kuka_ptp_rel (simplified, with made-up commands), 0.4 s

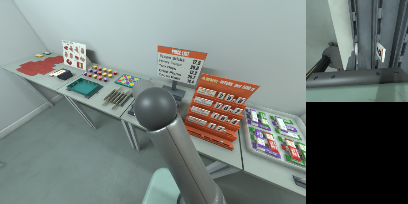R joints -70 39 -27 95 21 52 -55, 388 428 79, 0 0 -100, 100 0 0, 5. Torso joints 533. Base. Camera 5 184 684, 62 28 -73, 42 -91 0

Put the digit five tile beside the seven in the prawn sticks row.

PTP_REL {A1 1.01, A2 -7.99, A3 -3.39, A4 6.39, A5 -2.41, A6 1.53, A7 -4.09}
GRIP(0.0)
